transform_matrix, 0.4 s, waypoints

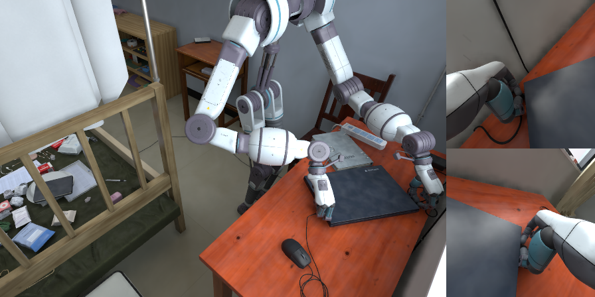R 528 -373 418, 6 1 -100, 68 -73 3, 1, tips 18 43 134, 28 72 136, 9 56 78. L 787 -56 415, 4 -6 -100, -92 40 -6, 0, tips 22 -49 133, 27 -69 136, 9 -55 79. Base. Camera 728 -1124 1323, -53 55 -64, 72 69 -1
right matrix: 0.728 0.683 0.055 0.528 0.684 -0.730 0.009 -0.373 0.047 0.031 -0.998 0.418; gripper: 0.001; thumb: 0.018 0.043 0.134; index: 0.028 0.072 0.136; middle: 0.009 0.056 0.078
left matrix: -0.400 -0.916 0.039 0.787 -0.916 0.397 -0.060 -0.056 0.039 -0.059 -0.997 0.415; gripper: 0.000; thumb: 0.022 -0.049 0.133; index: 0.027 -0.069 0.136; middle: 0.009 -0.055 0.079
base: 0.000 0.000 0.000

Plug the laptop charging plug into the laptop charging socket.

right matrix: 0.732 0.679 0.054 0.534 0.680 -0.733 0.009 -0.366 0.046 0.030 -0.998 0.418; gripper: 0.000; thumb: 0.027 0.067 0.119; index: 0.032 0.049 0.121
left matrix: -0.405 -0.913 0.040 0.780 -0.914 0.403 -0.059 -0.067 0.038 -0.060 -0.997 0.415; thumb: 0.028 -0.071 0.118; index: 0.032 -0.044 0.119
